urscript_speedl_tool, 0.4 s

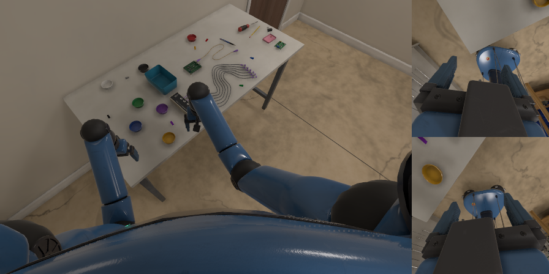R -28 736 443, 0 100 0, 99 0 10, 94. L -334 728 288, 0 100 0, 99 0 10, 94. Base. Head -6 62. Camera 925, 0 88 47, 100 0 0

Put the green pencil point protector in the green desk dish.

speedl(in_tool([0.000, 0.000, 0.000, 0.00, 0.00, 0.00]), a=5) # right
rq_move(0) # right
speedl(in_tool([0.000, 0.000, 0.000, 0.00, 0.00, 0.00]), a=5) # left
rq_move(0) # left
set_base([0.003, -0.062, 0.058])
set_head([0.00, 0.00])
